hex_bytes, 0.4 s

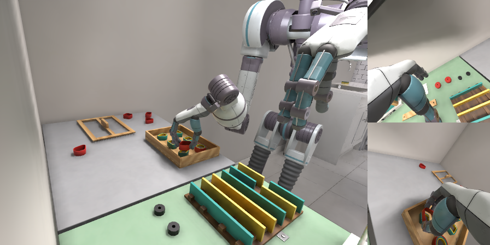R 29 343 714, 0 100 0, -93 0 37, 36, tips 22 28 153, 34 85 155, 9 85 154. L 228 83 344, 0 100 0, 78 0 63, 119, tips 22 14 152, 30 -130 154, 6 -130 154. Base. Camera 416, 2 34 94, 100 -7 0

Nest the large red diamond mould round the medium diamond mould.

7F983B86F80080083AD147FD7E78068008008007F680D80E800800800800800800000800800800800800800800800800800800800
